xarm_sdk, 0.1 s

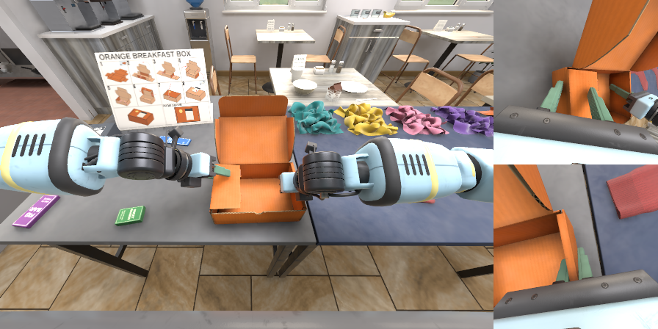R 503 -140 22, 45 2 -89, 3 -100 0, 9. L 507 82 84, 42 -51 -75, -22 -86 47, 48. Base. Head 0 48. Camera 211 0 453, 67 0 -74, 0 -100 0
right.set_servo_cartesian([502.8, -140.2, 21.9, -180.0, -26.8, 1.9])
right.set_gripper_position(72)
left.set_servo_cartesian([507.1, 81.8, 83.7, 148.1, -28.0, 1.9])
left.set_gripper_position(367)
base.move(0.0, 0.0, 0.0)
head.move(0.1, 48.0)

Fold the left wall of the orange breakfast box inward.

right.set_servo_cartesian([503.2, -139.4, 19.7, -179.9, -27.8, 1.7])
right.set_gripper_position(63)
left.set_servo_cartesian([503.7, 77.5, 73.7, 160.6, -27.8, 1.6])
left.set_gripper_position(313)
base.move(0.0, 0.1, 0.0)
head.move(0.2, 47.9)
